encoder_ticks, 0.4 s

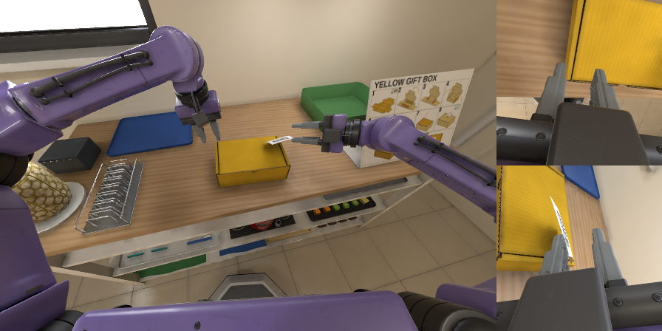R joints 104 83 84 122 -32 -37 -100, 504 -167 182, 45 84 -31, 52 4 86, 30. L joints 120 33 84 94 -31 -110 102, 501 85 184, 11 -10 -99, 9 -99 11, 30. Torso joints 585. Base. Head -3 50. Camera 127 -4 496, 64 -3 -77, -5 -100 0
3229,2990,3001,3437,1680,1623,913,30,3416,2425,2998,3114,1690,795,3208,30,585,0,0,2048,2014,2621

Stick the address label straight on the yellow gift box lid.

3253,2917,2977,3495,1483,1745,1061,30,3381,2351,3024,2996,1743,816,3173,30,584,0,0,2048,2014,2621
